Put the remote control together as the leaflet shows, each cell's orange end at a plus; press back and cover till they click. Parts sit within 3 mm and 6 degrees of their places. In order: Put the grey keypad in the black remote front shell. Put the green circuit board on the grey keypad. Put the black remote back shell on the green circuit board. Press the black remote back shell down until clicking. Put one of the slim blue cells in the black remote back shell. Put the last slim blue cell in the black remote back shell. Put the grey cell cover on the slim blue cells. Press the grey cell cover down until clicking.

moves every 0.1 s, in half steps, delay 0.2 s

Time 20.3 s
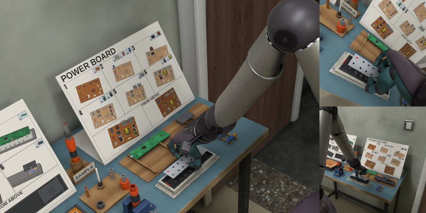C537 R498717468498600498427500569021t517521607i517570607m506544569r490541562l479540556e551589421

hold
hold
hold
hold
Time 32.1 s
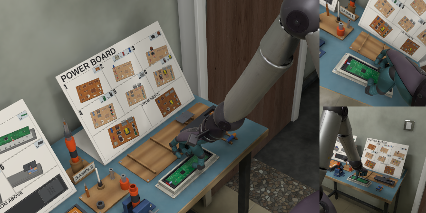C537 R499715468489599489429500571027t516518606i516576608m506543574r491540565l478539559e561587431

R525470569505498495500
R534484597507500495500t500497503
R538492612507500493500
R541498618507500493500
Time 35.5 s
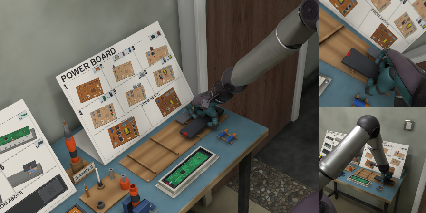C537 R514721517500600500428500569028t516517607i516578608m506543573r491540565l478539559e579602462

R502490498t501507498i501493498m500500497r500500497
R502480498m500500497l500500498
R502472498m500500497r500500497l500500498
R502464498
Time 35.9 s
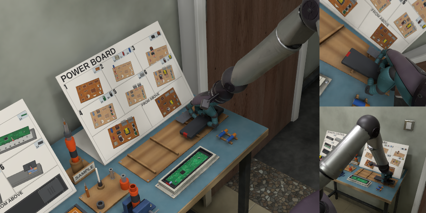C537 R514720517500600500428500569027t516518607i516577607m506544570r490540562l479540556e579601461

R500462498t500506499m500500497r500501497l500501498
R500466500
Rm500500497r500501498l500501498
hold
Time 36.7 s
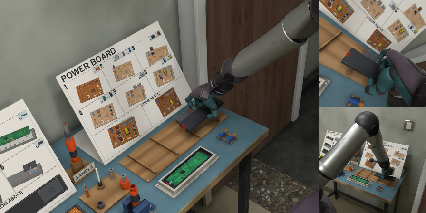C537 R514713518500600500428500569027t516518607i516577607m506544563r490542556l478542551e583598459

R492496464
R484496438
R477498419498500502500
R472498404
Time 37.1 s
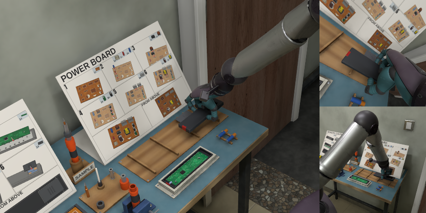C537 R513712514500600500428500569027t516518607i516577607m506545563r490542556l478542551e580596456

R469498393
R468498387
R469498385498500502500
R468498387
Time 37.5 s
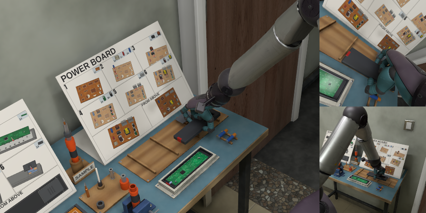C537 R509713501499600499428500569027t516518607i516577607m506545563r490542556l478542551e572591447

R470498389
R473502396
R477508409
R484520437
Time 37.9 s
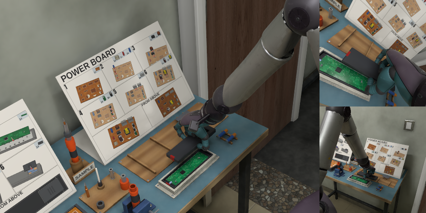C537 R503713479499600498428500569027t516518607i516577607m506545563r490542556l478542551e559587428

R492532462
R497530483
R501522494
R500510498500500502500
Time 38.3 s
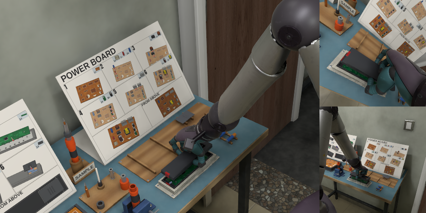C537 R500715469499600498428500569027t516518607i516577607m506545563r490542556l478542551e553588421

R502502498
hold
hold
hold
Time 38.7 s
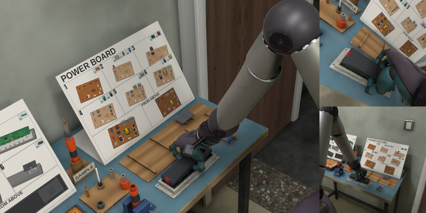C537 R500718469498600498428500569027t516518607i516577607m506545563r490542556l478542551e551589421

R502504500
R502510498
R505510497
R505504495
hold
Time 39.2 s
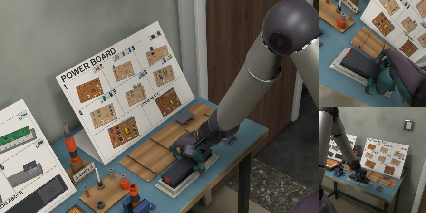C537 R500719469498600498428500569027t516518607i516576607m506545563r490542556l478542551e550590422

R504500499t500505499i501495499r500501500
R502500500t500502500i500498500
Rt500499500i500501500r500499500
Rt499497502i499503503r500499500
Rt499497502
hold
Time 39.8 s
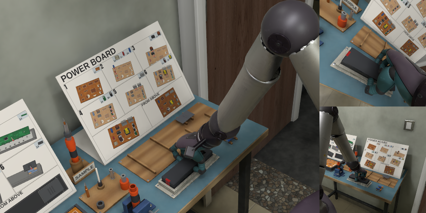C537 R500720468498600498428500569029t516517607i516578607m506545563r490542556l478542551e550590422

Rt500498501m500499503r500499502l500499501
R502494500i500500499m500499504r500500503
R502488498
R502478498502500498500m500500504r500500504l500500503
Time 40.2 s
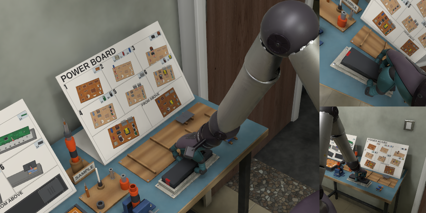C537 R500720468498600498428500569033t516514609i515580610m506544564r490541557l478541551e550590422

R502468498t501504497i501495498m500500508r500499508l501498508
R502468498505500497500t501505498
R502472498
Rt500505499i500495500
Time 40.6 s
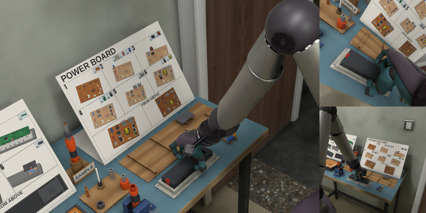C537 R500716469499600499428500570028t516517607i516576608m506543573r490540565l478539558e552588419

Ri500495500
Rt500503500
Rt500502500i500495500
Ri500495500
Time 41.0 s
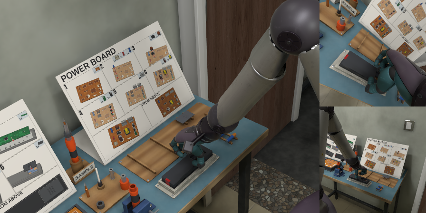C537 R500714468500600500428500569021t516522606i517570607m506544574r490540566l479539560e553587417

Rt501503500i501495500
R502498500t501504500i501495500
Rt501504500i501495500
Rt500504500i500495500
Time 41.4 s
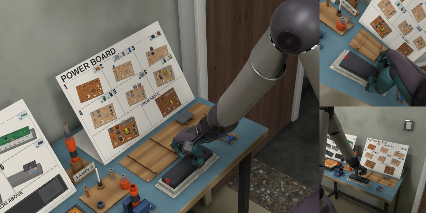C537 R500714468500600500428500569016t517524606i518565607m506544574r490540566l479539560e553587417

Rt500503500i500495500
Rt500504500i500495500
R502500500t500504500i500495500
R500502500t500504500i500495500
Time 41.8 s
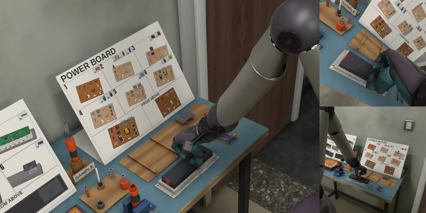C537 R500714469500600500428500569007t517529607i518559608m506544574r490540566l479539560e553587417

Rt500504500i500495500
R500502500t500504500i500495500
R502502500t500504500i500496500
R502504500t500504500
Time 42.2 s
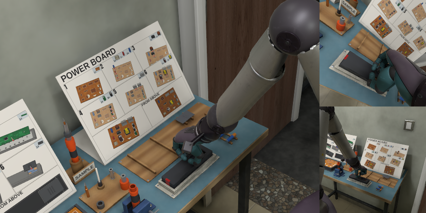C537 R500714469500600500428500569000t517534607i519553608m506543574r490540566l479539560e552587418

Rt500504500
R502504500t500504500
Rt500505499
R502502500t500501499i500498499
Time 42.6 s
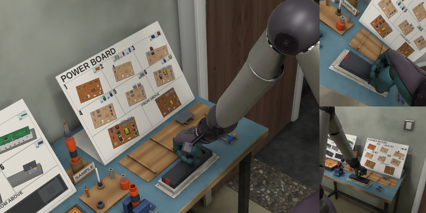C537 R500715469500600500428500569000t517538607i519551608m506543574r490540566l479539560e552588418

R502502500t501502498i501497498m500500498r500500498l500500498
R502504500m500500497r500500497
R502510500m500500497l501500497
R502514500m500500497r500500497l501501498
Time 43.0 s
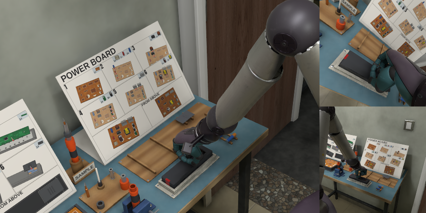C537 R500716469500600500428500569000t517539606i519551608m506544573r490540565l478539559e551588418

R502516498m500500497
R504518499t501508496i501494497r500501498l500501499
R505522497t502516491i502487492m500500498r499501498l500501499
R503526496t503521486i503482487m500500497r500500497l500500498
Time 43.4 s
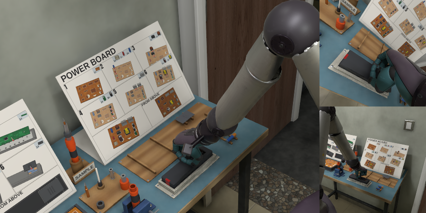C537 R499717470499600500428499570000t518539605i520550606m506544569r490541562l479540556e550589419

R503528494m500500497r500500497l500500498
R505530497m500500497l500501498
Rm500500497r500501498l500501498
Rm500501498r500501498l500501498
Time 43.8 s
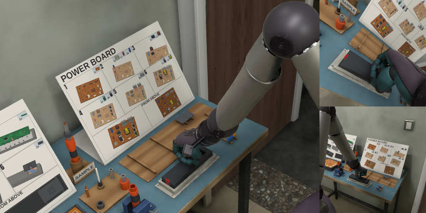C537 R499717469498600501428498569000t517540604i520549606m507544566r490541559l479540554e549590419

Rt504521488m500501498
Rr499501498l500501499
hold
Rl500500499
R505518497
R505500497r500501500
R515482509495500491500t503517491i502487491m500500501r500500501l500499501
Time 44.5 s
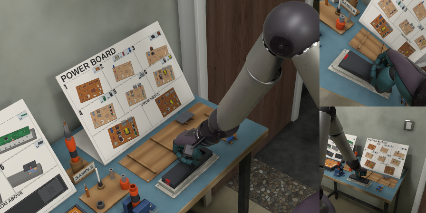C537 R499717469497600501428498569000t517540604i520549605m507545563r490542556l478542551e549590420

R530464529494500489500t501505497i500498497m500499506r500500503
R551462555490500488500t501493501i499510500m500501508r500498508l501498505
R570474577488500488500t501490501i498513501m500499509r500499505l501498507
R582494591488500488500r500499503
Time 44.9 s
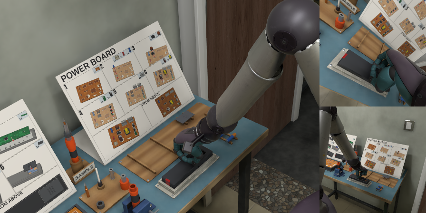C537 R502714472502600498428503569000t517541605i519551606m507544566r490542558l478541552e557586424

R583504595488500488500m500499504r500500502
R584510593488500488500l501500502
R582510591486500487500r500500502
R575510584488500488500r500500502
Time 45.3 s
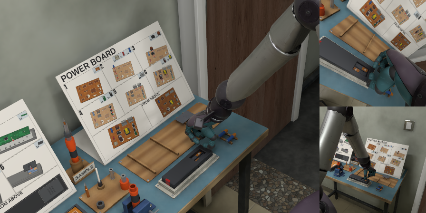C537 R515713486510599491429513569007t518531606i518563608m507543574r490541563l478539558e573588442

R565508572490500490500
R551508555493500493500r500499501
R538504539495500495500
R524502524
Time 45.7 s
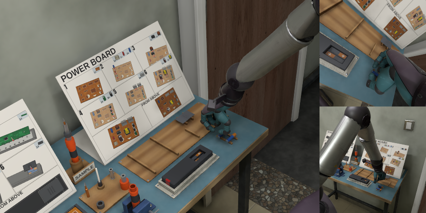C537 R525715498516598485430522568008t518531606i518563608m507543575r490541565l479539560e582591451

hold
hold
hold
R500514502
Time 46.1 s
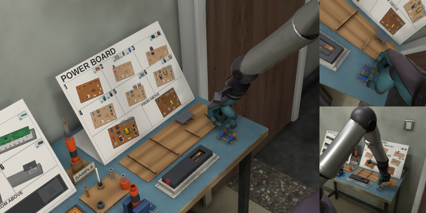C537 R530716504518597482430525567008t518531607i518563608m507543575r490540566l479539560e586594455

R497530504498502500500
R497542506
R497544504
R498534502
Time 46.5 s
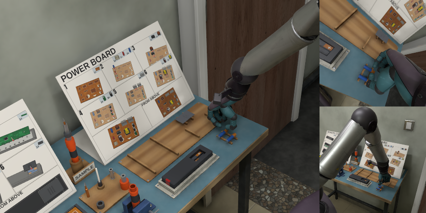C537 R530718504518597482430526567008t518531607i518563608m507543575r490540566l479539560e585595456

R500522500
hold
R502504498
hold
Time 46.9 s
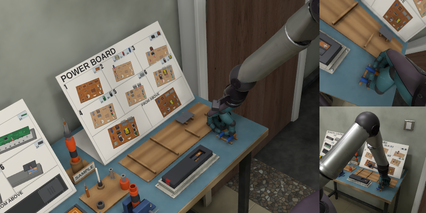C537 R530724505518596481431526567008t518531607i518563608m507543575r490540566l479539560e583599460

hold
Rt500505500i501496501
hold
Ri501495500
Rt499497500i500494500
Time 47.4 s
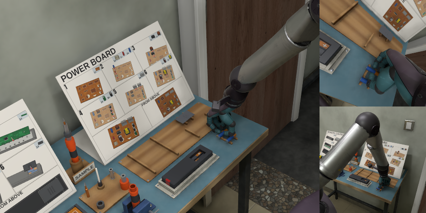C537 R529724505518597482431526567004t518534607i518561609m507543575r490540566l479539560e583599460

Ri500494500
Rt500497500i500495500
Ri501494499
Rt501503499i501497498m500500499r500500499l500500499
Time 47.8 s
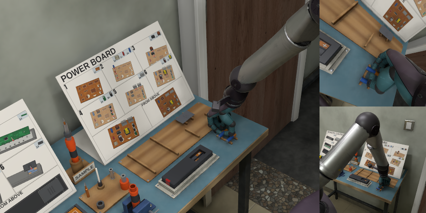C537 R529724505518597482431526567003t517531607i518556609m507543575r490540566l479539560e583599460

R503500496m500500497r500500497l500500498
R503494496l500500497
R501488496m500500497r500500497
R500476498m500500497r500501498l500501498
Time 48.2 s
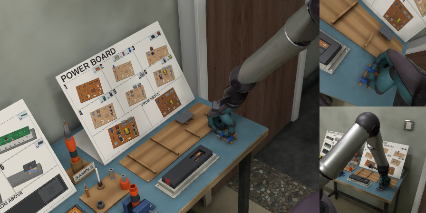C537 R530724505518597481431526567001t518533606i519555608m507544573r490540564l479539558e583599460

R500466500r500501498
R502462500m500500498l500501499
R502462500
R502472500
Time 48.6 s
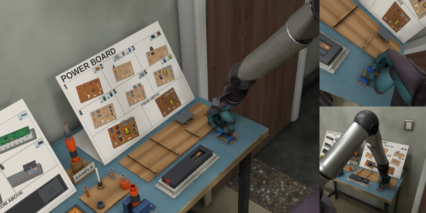C537 R529720505518597481431526567001t518533606i519555608m507544569r490541561l478540556e584596458

hold
hold
R502498498
hold
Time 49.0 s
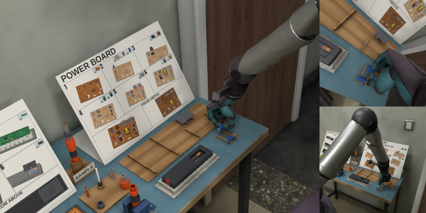C537 R530716505518597481431526567001t518533606i519555608m507544569r490541561l478540555e585595456

hold
R490490486504502503500
R479480470509502506500
R458470448514502511500
R447466430518500513500
R438474421520500516500
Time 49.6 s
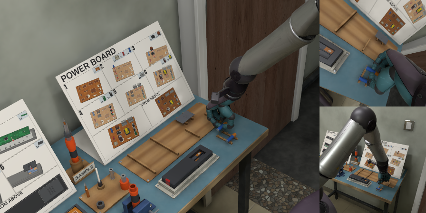C537 R527715502516597484431523569001t518533606i519555608m507544569r490541561l478540555e583592452

R435484418520500516500
R435492418518500515500
R434498420516500515500
R443506429512500512500
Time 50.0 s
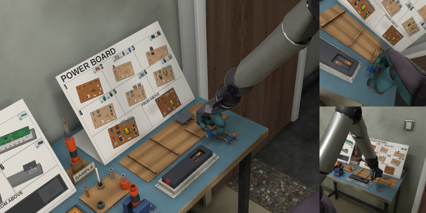C537 R517711490508600495430510570001t518533606i519555608m507544569r490541561l478540555e570586437

R460522451509500508500
R478532472e433522464
R494528489
R499518496
